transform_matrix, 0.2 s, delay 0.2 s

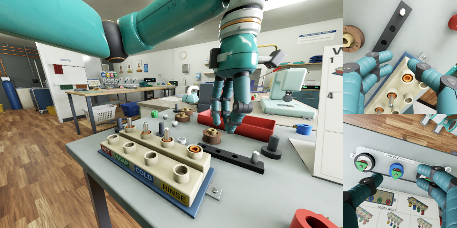R 361 -292 242, 1 0 -100, -52 86 0, 49, tips 0 -34 146, 12 33 147, -12 33 147. L 402 151 107, -1 -1 -100, -72 -69 1, 21, tips 0 20 145, 12 -19 147, -12 -19 146. Base. Camera 172 68 186, 66 70 -28, 73 -68 0
right matrix: -0.856 -0.517 0.010 0.361 -0.518 0.856 0.000 -0.292 -0.008 -0.005 -1.000 0.242; gripper: 0.049; thumb: 0.000 -0.034 0.146; index: 0.012 0.033 0.147; middle: -0.012 0.033 0.147
left matrix: 0.691 -0.723 -0.009 0.402 -0.723 -0.691 -0.009 0.151 0.001 0.013 -1.000 0.107; gripper: 0.021; thumb: 0.000 0.020 0.145; index: 0.012 -0.019 0.147; middle: -0.012 -0.019 0.146
base: 0.000 0.000 0.000

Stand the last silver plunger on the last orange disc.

right matrix: -0.856 -0.518 0.009 0.361 -0.518 0.856 0.001 -0.292 -0.009 -0.004 -1.000 0.242; gripper: 0.050; thumb: 0.000 -0.035 0.146
left matrix: 0.690 -0.723 -0.002 0.444 -0.723 -0.690 -0.011 0.099 0.006 0.009 -1.000 0.089; gripper: 0.022; thumb: 0.000 0.019 0.145
